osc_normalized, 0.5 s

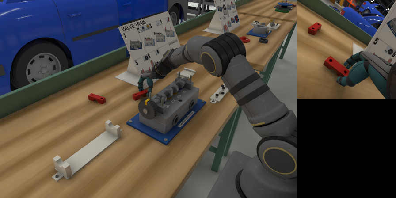R 611 -190 870, 5 20 -98, 96 -26 0, 38, tips 13 14 104, 17 65 105, 3 64 105. Base. Camera 114 477 1388, 48 -68 -56, -80 -59 3

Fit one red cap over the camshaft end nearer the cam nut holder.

[0.000, 0.000, 0.000, 0.000, 0.000, 0.000, 0.65, -0.002, 0.077, 0.001, 0.003, -0.076, 0.002, 0.000, -0.068, 0.000, 0.000, 0.000, 0.000]
